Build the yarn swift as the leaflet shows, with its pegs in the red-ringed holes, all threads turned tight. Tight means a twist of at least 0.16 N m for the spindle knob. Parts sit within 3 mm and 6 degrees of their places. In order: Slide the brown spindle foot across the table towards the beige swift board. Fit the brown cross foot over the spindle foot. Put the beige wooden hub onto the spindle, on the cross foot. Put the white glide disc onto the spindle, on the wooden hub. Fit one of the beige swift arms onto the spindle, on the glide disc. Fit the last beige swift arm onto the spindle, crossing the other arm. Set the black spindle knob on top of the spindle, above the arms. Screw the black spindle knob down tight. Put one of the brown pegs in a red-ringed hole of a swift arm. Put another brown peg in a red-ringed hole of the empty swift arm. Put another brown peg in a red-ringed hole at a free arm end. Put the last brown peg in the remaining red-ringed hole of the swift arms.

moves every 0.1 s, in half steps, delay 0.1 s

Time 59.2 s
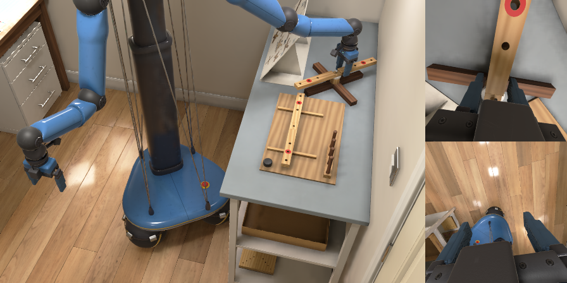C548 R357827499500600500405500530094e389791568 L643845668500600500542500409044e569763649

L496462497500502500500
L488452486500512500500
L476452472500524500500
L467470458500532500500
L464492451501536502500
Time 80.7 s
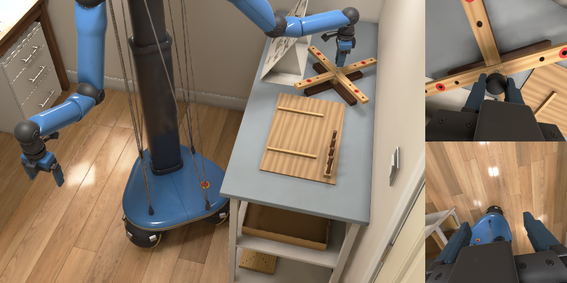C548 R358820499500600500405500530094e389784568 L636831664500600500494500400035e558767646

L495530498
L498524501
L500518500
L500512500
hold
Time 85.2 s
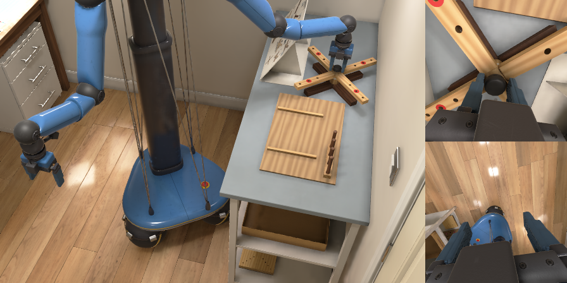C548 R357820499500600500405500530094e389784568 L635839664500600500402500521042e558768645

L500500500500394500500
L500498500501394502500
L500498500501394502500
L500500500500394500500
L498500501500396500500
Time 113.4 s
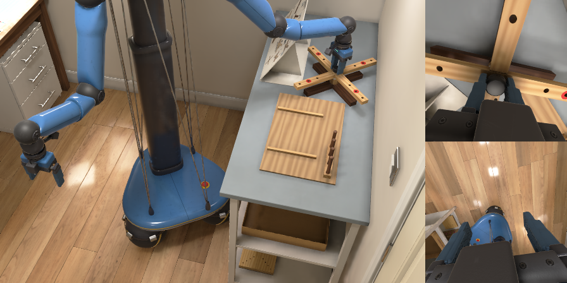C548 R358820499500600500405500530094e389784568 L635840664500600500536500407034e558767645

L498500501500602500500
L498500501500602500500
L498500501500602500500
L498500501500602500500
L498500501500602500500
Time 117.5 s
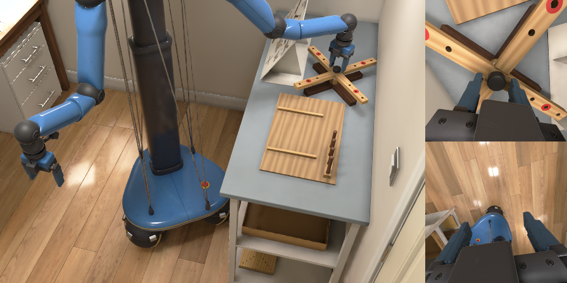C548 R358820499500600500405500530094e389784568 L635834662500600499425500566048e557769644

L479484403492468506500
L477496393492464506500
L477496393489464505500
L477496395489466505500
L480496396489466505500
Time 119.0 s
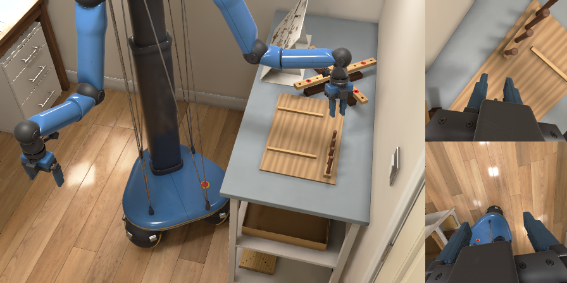C548 R357820499500600500405500530094e389784568 L617827577507596472403500475030e538780619

L489510438492478497500
L494522471497490499500
L498518492498496501500
hold
hold
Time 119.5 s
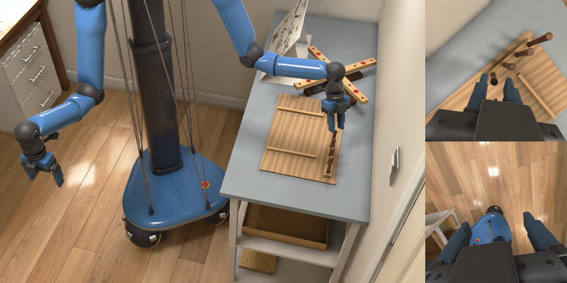C548 R357820498500600500405500530094e389784568 L615830563513594469409500459030e535781616

hold
L500500500
hold
L500506500
L500520500
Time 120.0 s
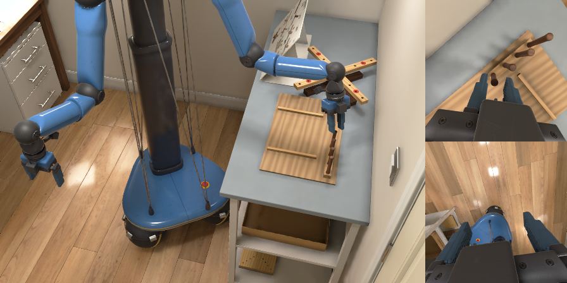C548 R357820498500600500405500530094e389784568 L615830563513594469409499459030e535781616

L500538500
L500552500
L500552500
L500540500
L500524500
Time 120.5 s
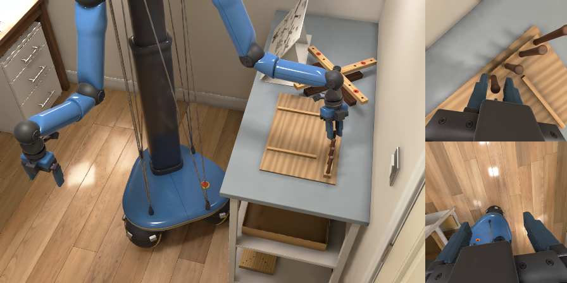C548 R358820499500600500405500530094e389784568 L615841563513594469409499459030e535780616

hold
hold
L500500500499500498470
hold
hold
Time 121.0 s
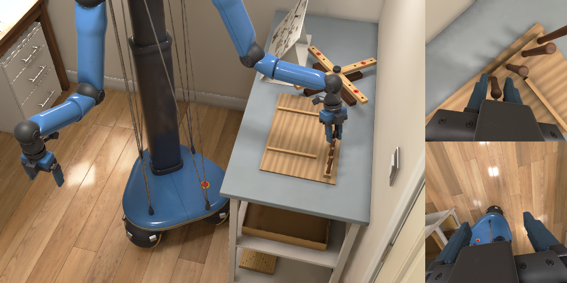C548 R357820499500600500405500530094e389784568 L615844562514594469409500459030e535780616

hold
hold
hold
hold
hold
L500482500
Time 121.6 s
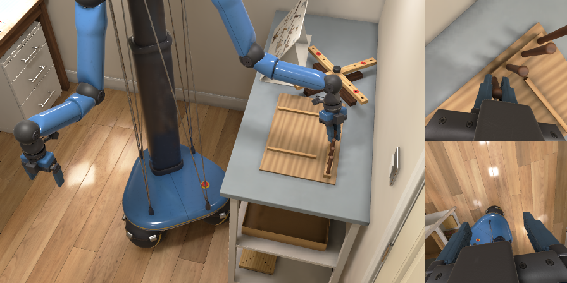C548 R358820499500600500405500530094e389784568 L615844562514594468409500459017e535781616

L499466503
L502464513501492502500
L507468523501482502500
L512478537500474500500
L514488549500466500500
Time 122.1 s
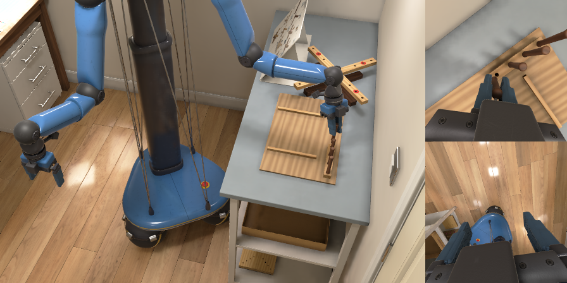C548 R357820498500600500405500530094e389784568 L616836566516594470413500451017e534781617

L514492554500464500500
L515492551502464499500
L515494551502462499500
L515494551500462500500
L514492554500462500500
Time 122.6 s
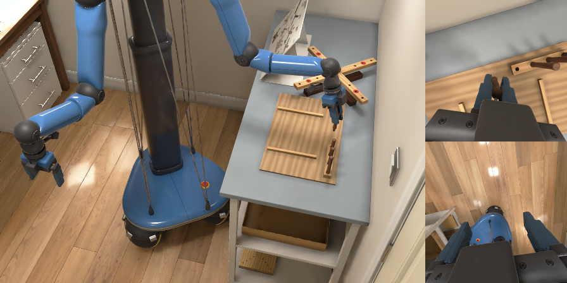C548 R357820499500600500405500530094e389784568 L620834580526594478436500423017e530783621

L514492554500464500500
L513494552500464500500
L513492552502464499500
L513492552502464499500
L513492552500462500500
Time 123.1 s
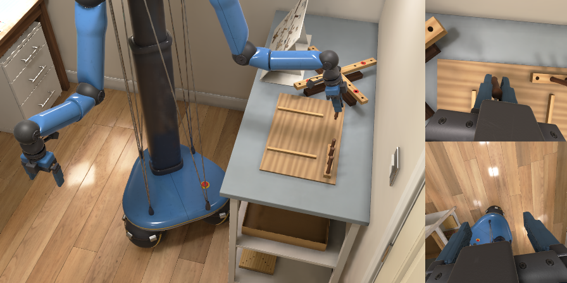C548 R358820499500600500405500530094e389784568 L624832595532594489466500406017e529784624

L511492553500462500500
L511492553500464500500
L509492554500464500500
L509492554500462500500
L509492552500462500500
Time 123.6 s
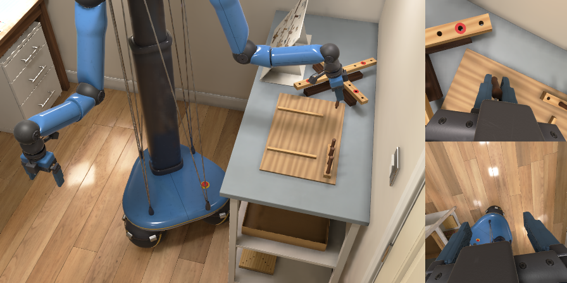C548 R358820499500600500405500530094e389784568 L627830610534594500502499400017e529784626

L507492553503464501500
L505492554503464501500
L504494552500464500500
L504494552500462500500
L502492553500462500500
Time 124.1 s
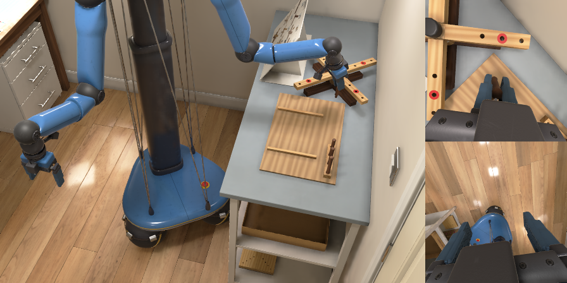C548 R358820499500600500405500530094e389784568 L629828625532594513537500407017e532783628

L502490553500464500500
L500492552500464500500
L500492552500464500500
L500492552500462500500
L497492551502462499500
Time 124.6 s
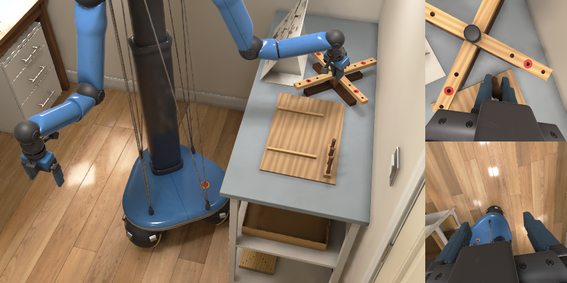C548 R357820499500600500405500530094e389784568 L629826639525594523568499426017e535782630

L494492550503464501500
L495492552501464502500
L495492552500464500500
L495492552500464500500
L492492551500462500500
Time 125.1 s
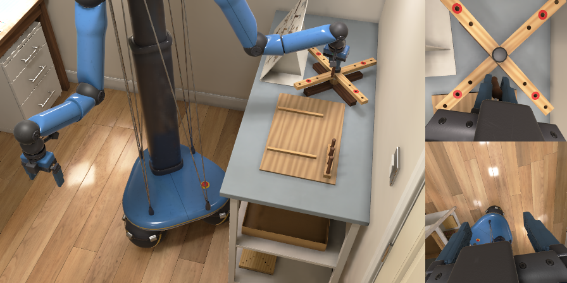C548 R358820499500600500405500530094e389784568 L628824654515594531589500455017e540780633

L492492549500462500500
L490492550500464500500
L490492550500464500500
L490492550500464500500
L490492550500464500500
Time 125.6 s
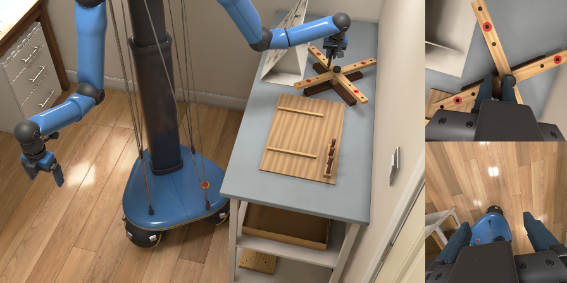C548 R357820499500600500405500530094e389784568 L626822668504594534599500490017e545777637

L490492550500462500500
L489492548501462502500
L491492548503464501500
L491492548502464499500
L489492548500464500500
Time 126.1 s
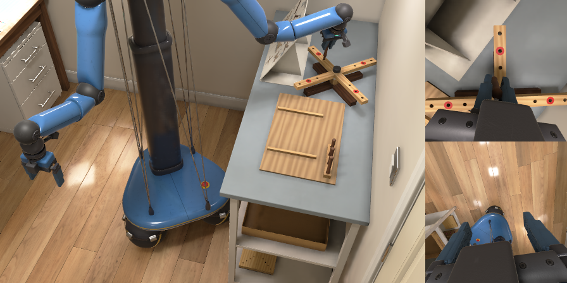C548 R358820499500600500405500530094e389784568 L623820682491594533597500526017e551773643

L489490548500464500500
L491492548500464500500
L492492545500464500500
L492494542500468500500
L494506528500478500500
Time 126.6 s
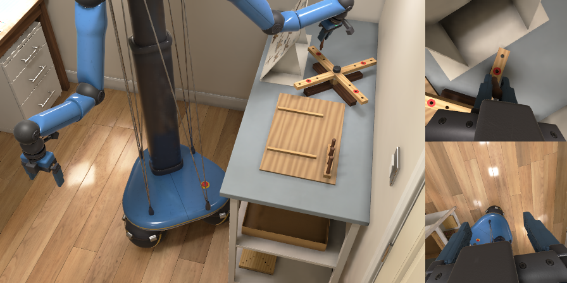C548 R358820499500600500405500530094e389784568 L620818695480594528582500557017e556768651

L497518515500488500500
L498514505
hold
hold
hold
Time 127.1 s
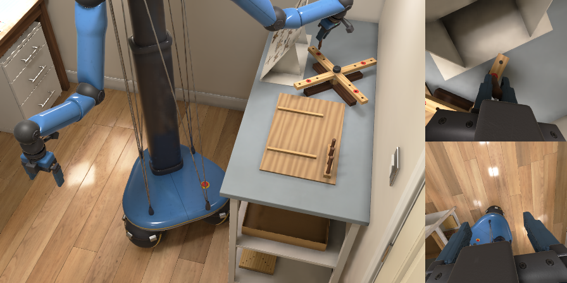C548 R358820499500600500405500530094e389784568 L620820698478594526577500564017e558765654

L502510499
L503522501
L503524501
L500522500
L499522498
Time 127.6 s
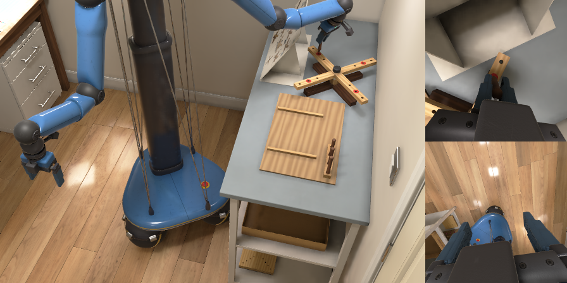C548 R358820499500600500405500530094e389784568 L620824698478594526577500564017e559765654

L499520498
L500510500
hold
hold
hold
L500508500
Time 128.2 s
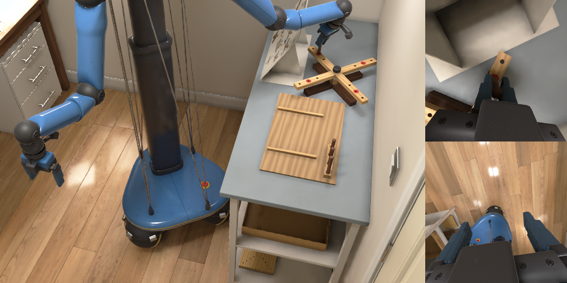C548 R358820499500600500405500530094e389784568 L620828698478594526577500564017e559765654

L500514500
L500512500
L500506500500500500513
L500502500
hold
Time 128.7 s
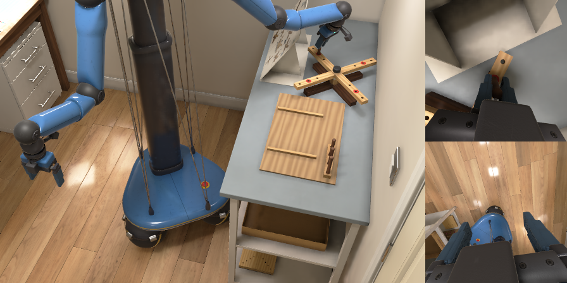C548 R358820499500600500405500530094e389784568 L620830698478594526577500564017e559765654

hold
hold
hold
L500498500
L500482500
L500462500
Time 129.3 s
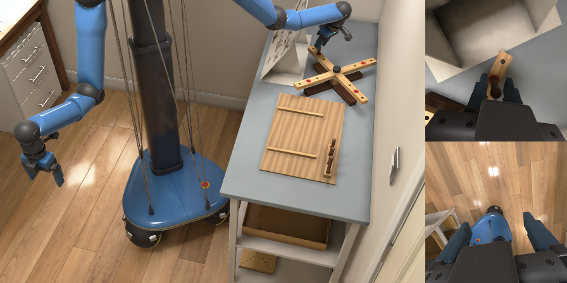C548 R358820499500600500405500530094e389784568 L620830698478594526577500564030e559765654

L498436501
L498420496500502500500
L498430474500512500500
L499456449500524500500
L498482434501532502500
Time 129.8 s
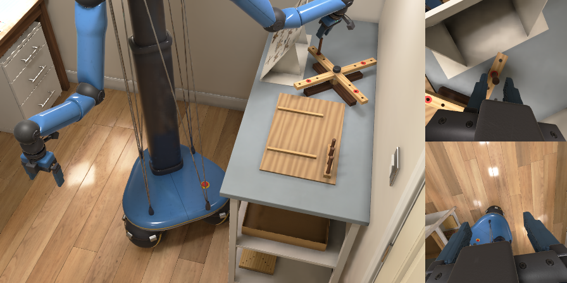C548 R357820499500600500405500530094e389784568 L620814695480594527580500560030e557767652

L497500428501534502500
L497508425500536500500
L497510425498536501500
L497510428498536501500
L498508427500536500500
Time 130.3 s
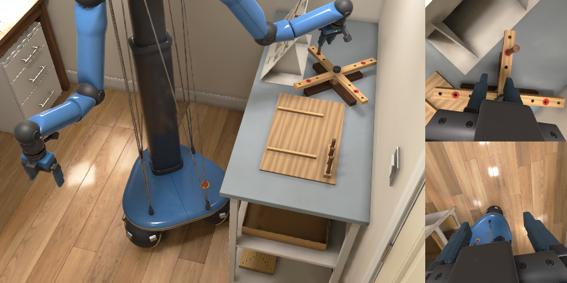C548 R358820498500600500405500530094e389784568 L619813676489594533595500531030e549775641

L497508425500536500500
L497508425500536500500
L497508425500534500500
L497508425498536501500
L497508425498536501500
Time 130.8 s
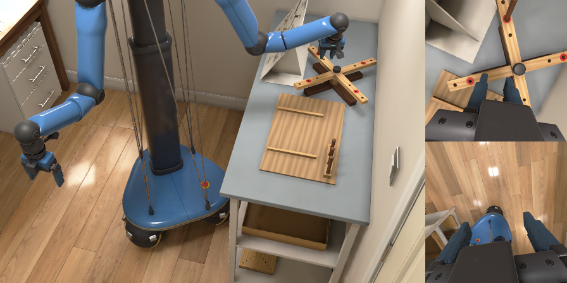C548 R358820499500600500405500530094e389784568 L618815655501594535600500497030e540780633

L497508425500536500500
L497508425500536500500
L497510423498536501500
L499508424500534500500
L497508425500536500500
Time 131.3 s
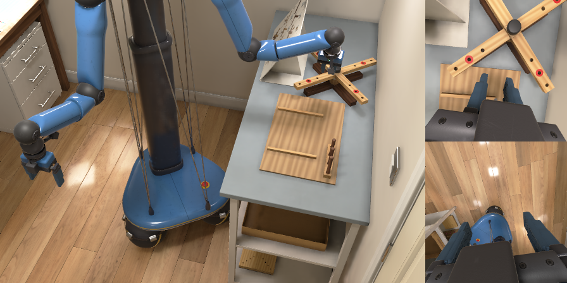C548 R357820499500600500405500530094e389784568 L617817633513594532593500462030e534782627

L497508423498536501500
L498508422498536501500
L497508423500536500500
L497508423500536500500
L497508423498536501500
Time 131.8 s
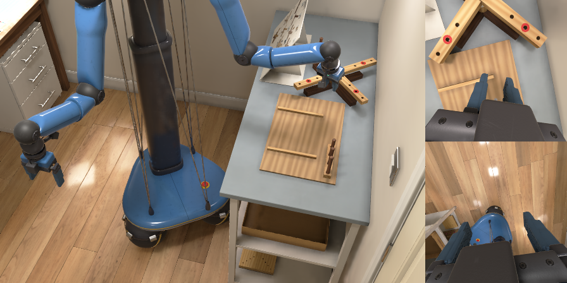C548 R358820499500600500405500530094e389784568 L617820611523594526574501433030e530783622

L498506422497536499500
L497506423499536498500
L496508421500536500500
L497508423500536500500
L497508423498536501500
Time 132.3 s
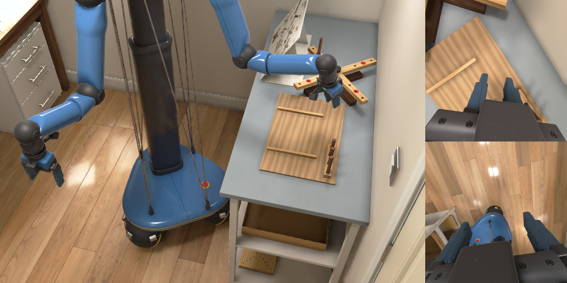C548 R357820499500600500405500530094e389784568 L615822590530594516546500411030e529783617

L496508421498536501500
L496508421500536500500
L496506421500536500500
L494506422498534501500
L494508427498534501500
